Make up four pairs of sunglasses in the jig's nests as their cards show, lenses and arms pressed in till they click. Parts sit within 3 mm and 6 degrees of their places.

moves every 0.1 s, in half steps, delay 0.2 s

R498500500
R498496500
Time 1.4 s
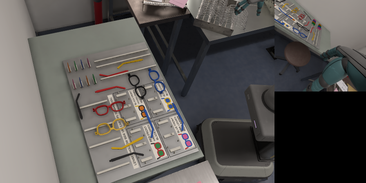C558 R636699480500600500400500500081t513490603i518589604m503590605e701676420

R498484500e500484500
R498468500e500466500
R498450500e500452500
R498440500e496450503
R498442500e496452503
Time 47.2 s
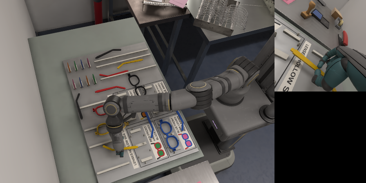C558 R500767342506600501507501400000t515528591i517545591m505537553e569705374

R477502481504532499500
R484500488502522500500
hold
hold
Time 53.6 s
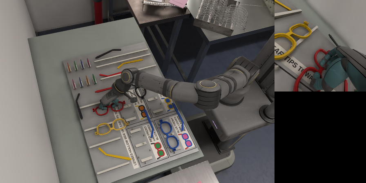C558 R487772393506600498405505470012t514521591i515554592m505537562e574698371

R503470495500496500500t500504499m500500497
R511448480502482498500i501494498m500500497
R521434464503466495500t500504498
R533428448505452493500e523464494
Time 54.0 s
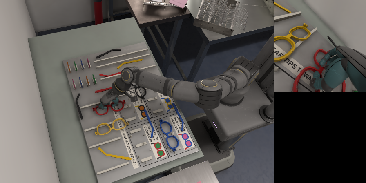C558 R488768392507600498406506467011t515522591i515554592m505537558e575695370

R539428439505444493500t500506497i501493497m500500497e523466494
R543434435503440493500e523470494
R543442437501438494500
R543458439499438496500m500501498
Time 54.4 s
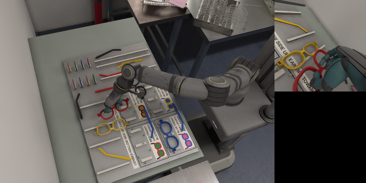C558 R494756383510599503419510442011t515522591i515555592m505537556e578690370

R545472440499438496500
R545488440498438498500
R546500444496438499500e507498495
R546510446494438501500e505504491
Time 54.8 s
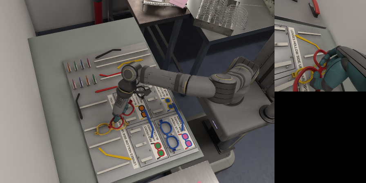C558 R502749372510599508448512415011t515522591i515555592m505538553e581685369

R547522448494438501500
R547538450492438503500
R547554452490438503500
R548564454488440504500
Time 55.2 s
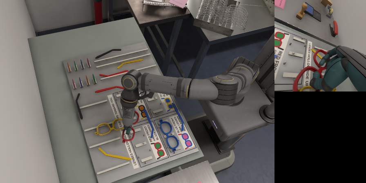C558 R512753360505600508490508401011t515522591i515555592m505538553e583685368

R544564457488442504500e494530487
R539550466490450503500e496528486
R530532473492462503500
R518514485494478501500
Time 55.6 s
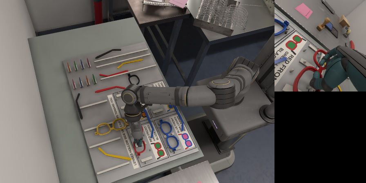C558 R520764352501600502526502404011t515522591i515555592m505538553e582690366

hold
hold
R500500502500500500500
hold
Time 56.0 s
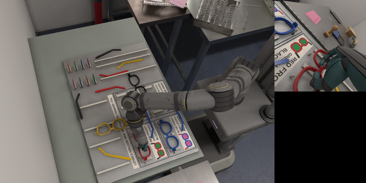C558 R522766350500600500536500407011t515522591i515555592m505538553e582691365

hold
R498504502501498494500
R496510503502496488500
R496516503503496483500
R496516501502496484500
R498516500
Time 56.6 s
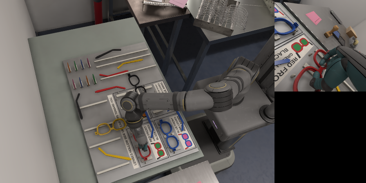C558 R522767350503600501537499407011t515522591i515555592m505538553e580692366

R498516502
R500514502500500498500
R500510502
hold
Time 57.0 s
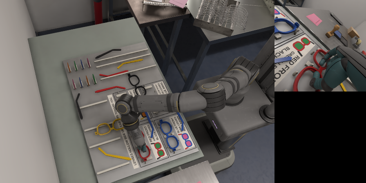C558 R522770350510599502538497408011t515522591i515555592m505538553e577696368

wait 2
Rt499503499i500496499
Rt500500501i500499500
Rt500499500i500501500
Rt500498500i500502500
Rt500497500i500503500
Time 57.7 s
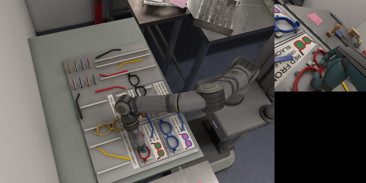C558 R522771350511599502538497408012t515522591i515555592m505538553e576697368

Rt500497500i500504500
Rt499496500i499506500m500499504
Ri499504499m500500505
Rm500500505
Rm500500505
